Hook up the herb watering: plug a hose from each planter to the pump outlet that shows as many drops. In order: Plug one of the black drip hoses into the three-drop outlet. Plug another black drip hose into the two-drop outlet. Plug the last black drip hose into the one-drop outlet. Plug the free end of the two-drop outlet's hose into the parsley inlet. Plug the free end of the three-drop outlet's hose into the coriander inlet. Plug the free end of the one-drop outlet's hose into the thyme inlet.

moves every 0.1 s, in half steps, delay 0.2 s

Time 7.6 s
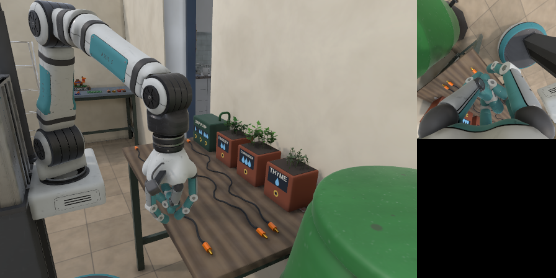C520 R485590369500600500453500588019t500531592i513496646m493487609r501494625l486496646e408496430

R500540502e500540500
R500538502e500540500
R498538500e500540500
R498538500r510491483e500540500
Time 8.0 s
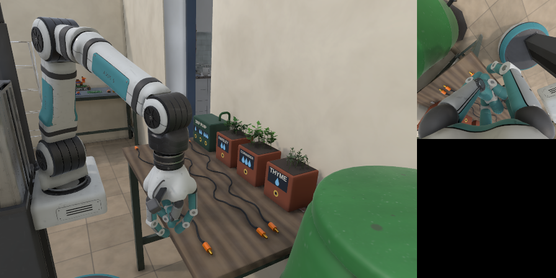C520 R484600369500600500453500588019t500531591i513496646m493487609r501494625l486496646e408507430

R500538500e500540500
R500536502e500540500
R500532502e498540502
R498524500e498538502
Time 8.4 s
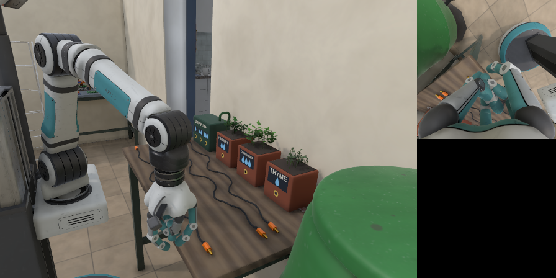C520 R484608369500600500453500588019t500531592i513496646m493487609r501493625l486496646e408516430

R498516500e498526502
R498508500
hold
hold
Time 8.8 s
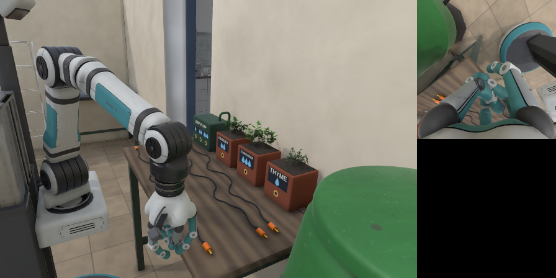C520 R484612369500600500453500588019t500531591i513496646m493487609r501493625l486496646e408521430

hold
hold
R499502530502502500500
R498502560504504502500
R498500586504504502500
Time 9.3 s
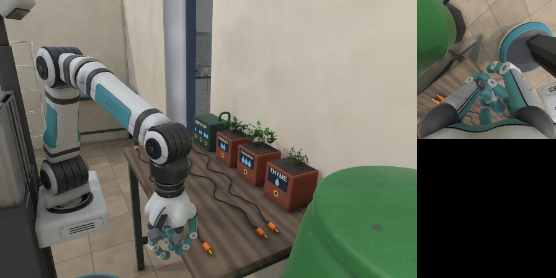C520 R484612370500600500453500588019t500531592i513495646m493487609r501493625l486496646e407521431

R497502600504506502500
R495502608506508502500
R495502608508508504500
R497502606508508504500
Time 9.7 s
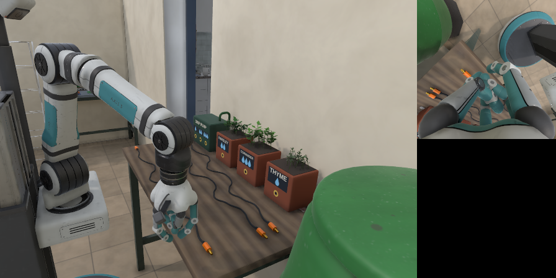C520 R484613389498600503457497590019t500531592i513496646m493487609r501493625l486496646e401519438

R499502606508508502500
R497500606510508502500
R497500606510508502500
R497502606510508502500
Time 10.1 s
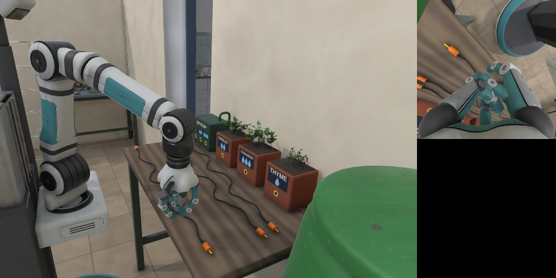C520 R483613413496600508462491592020t500531592i513496646m493487608r501493625l486496646e395518443

R497500606510508502500
R497500604510508504500
R497500604510510504500
R497502606510510502500
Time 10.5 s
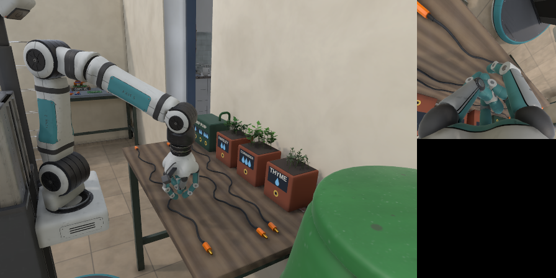C520 R482613436495599514468485594020t500531592i513496646m493486608r502493625l486496646e391517445

R497500606510508502500
R499500606512508502500
R499500606512510502500
R497500606512510500500
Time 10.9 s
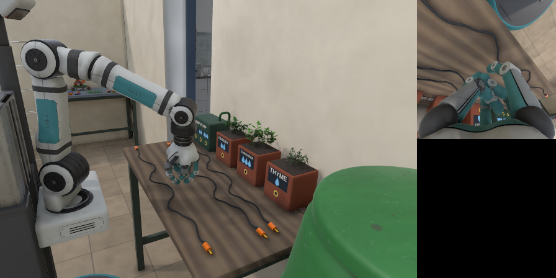C520 R481614459494598521475479594020t500531591i513496646m493487608r502493625l486496646e390517446

R497500604510510500500
R499500604510510502500
R499500606512510502500
R499500606512508500500
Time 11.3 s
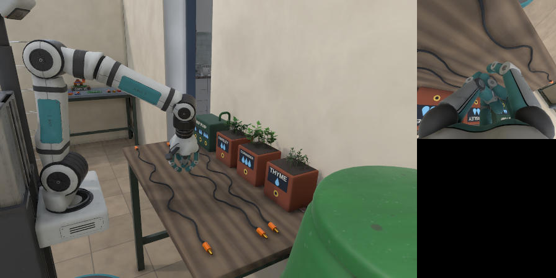C520 R481614482495596527482472594020t500531592i513496646m493487608r502493625l486496646e392517446

R499500606512508500500
R499500606512510500500
R499500604510510500500
R499498606510510500500
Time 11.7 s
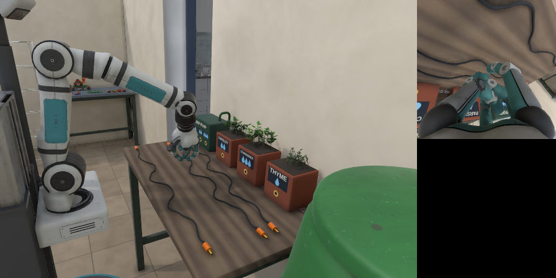C520 R480614506495594535489465593020t500531591i513496646m493487608r502493625l486496646e396518449

R499500606512510500500
R499500606512508500500
R499500604510508498500
R499498606510510498500
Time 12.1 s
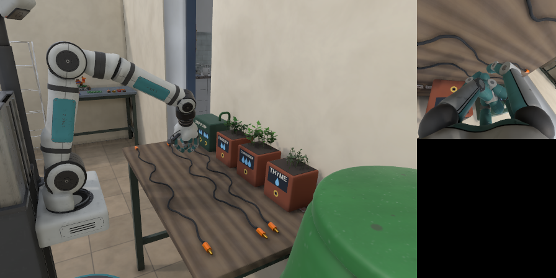C520 R479614526497592540495460591020t500531592i513496646m493487608r502493625l486496646e400518453

R499498606510510500500r510492483
R499500604510508500500
R499502604510508498500
R499500606510508498500
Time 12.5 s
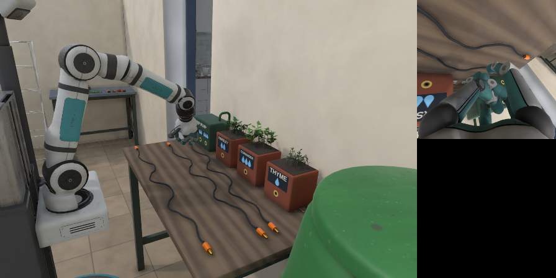C520 R479615553500589546502454589020t500531591i513496646m493487608r502493625l486496646e408521463

R499500606510508498500
R499502604510508498500
R499504604510506498500
R499506600508506498500
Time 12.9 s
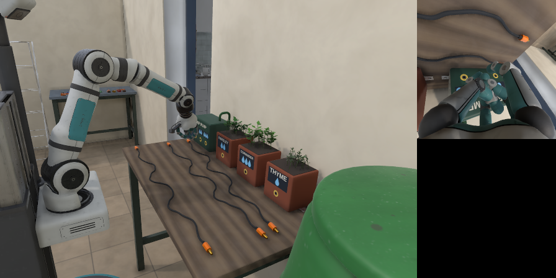C520 R478615576504586551506449585020t500531592i513496646m493487608r502492625l486496646e413526474

R500510592506506498500
R500514570
R501516546
R501508520
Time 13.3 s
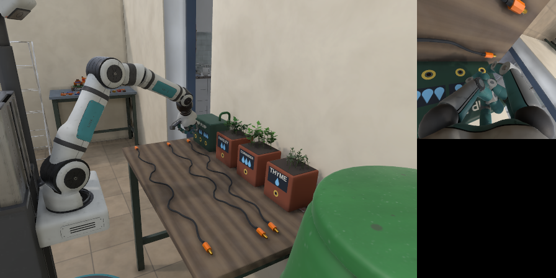C520 R477618597506584555510445583020t500531591i513496646m493487608r502492625l486496646e417533486

hold
hold
R500498498
Ri504499500l496499500
